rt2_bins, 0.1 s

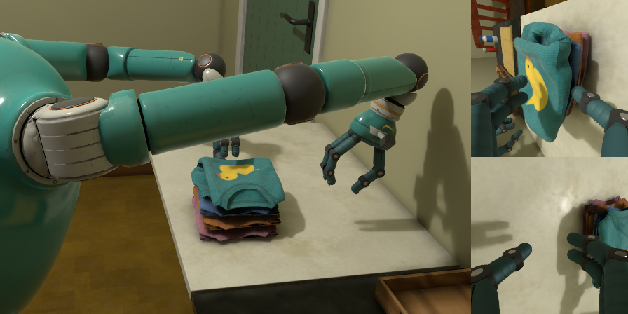R 609 -264 880, -37 15 -92, -82 40 40, 44, tips 0 -31 145, 12 30 146, -12 30 147. L 480 -51 867, -30 -76 -58, 21 54 -82, 54, tips 0 36 145, 12 -35 146, -12 -35 146. Base. Camera -229 -1021 1418, 55 73 -41, 81 -58 6

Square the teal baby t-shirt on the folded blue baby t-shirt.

0 128 128 128 128 128 128 166 128 128 128 128 128 128 128 128 128 127 126 128 128 128 128 144 128 128 128 128 128 128 128 128 128 128 128 128
